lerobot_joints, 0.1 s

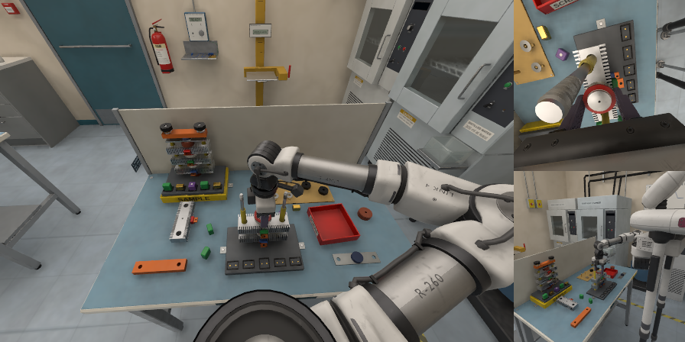R joints 66 104 -87 136 -78 82 150, 575 18 155, 1 0 -100, -99 -16 -1, 52. Torso joints 670. Base. Camera 252 8 646, 72 7 -69, 9 -100 0
{"j1.pos": 66.0, "j2.pos": 104.0, "j3.pos": -86.7, "j4.pos": 135.8, "j5.pos": -78.4, "j6.pos": 82.1, "j7.pos": 150.5, "grip.pos": 47, "t1.pos": 669.5, "forward.pos": 0.0, "left.pos": 0.0, "turn_left.pos": 0.0}

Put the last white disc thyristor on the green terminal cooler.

{"j1.pos": 66.1, "j2.pos": 103.8, "j3.pos": -87.0, "j4.pos": 135.8, "j5.pos": -78.8, "j6.pos": 82.0, "j7.pos": 150.4, "grip.pos": 36, "t1.pos": 669.6, "forward.pos": 0.0, "left.pos": -0.1, "turn_left.pos": 0.0}
